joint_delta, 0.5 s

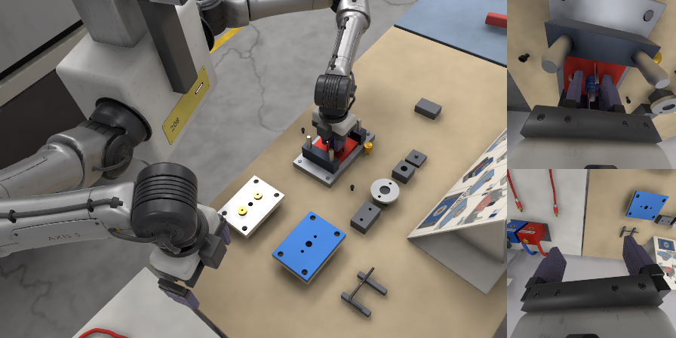R joints -5 125 20 109 127 -90 27, 388 -409 370, 0 0 -100, 0 100 0, 94. L joints 85 38 -98 122 81 -83 -24, 414 120 52, 0 0 -100, 95 -32 0, 29. Torso joints 305. Base. Camera 650 -594 967, -35 49 -80, 90 40 -15

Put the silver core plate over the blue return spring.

L545498540514567463488540 B500500500
